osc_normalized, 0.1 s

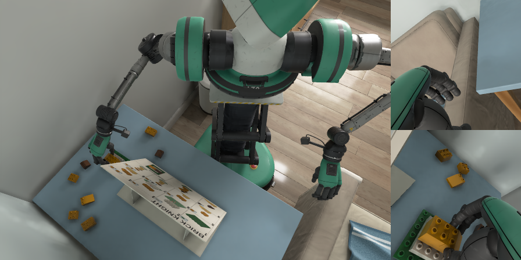R 263 -561 780, 2 0 -100, 86 -50 1, 26, tips 15 26 124, 23 67 125, 6 68 125, -10 43 56, -22 42 51. L 352 269 814, 16 -3 -99, -98 9 -17, 46, tips 15 -17 124, 21 -77 125, 4 -78 125, -12 -78 122, -27 -80 109. Base. Camera 630 -124 1782, -46 -7 -89, -7 100 -4

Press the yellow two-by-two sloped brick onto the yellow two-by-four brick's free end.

[0.000, 0.000, 0.000, 0.000, 0.000, 0.000, 0.46, 0.006, -0.007, 0.000, 0.000, 0.013, 0.000, 0.000, 0.013, 0.001, 0.000, 0.000, 0.000, 0.000, 0.000, 0.000, 0.000, 0.000, 0.000, 0.000, 0.000, 0.000, 0.05, 0.000, 0.000, 0.000, 0.000, 0.000, 0.000, 0.000, 0.000, 0.000, 0.000, 0.000, 0.000, 0.000, 0.000, 0.000, 0.000, 0.000, 0.000]
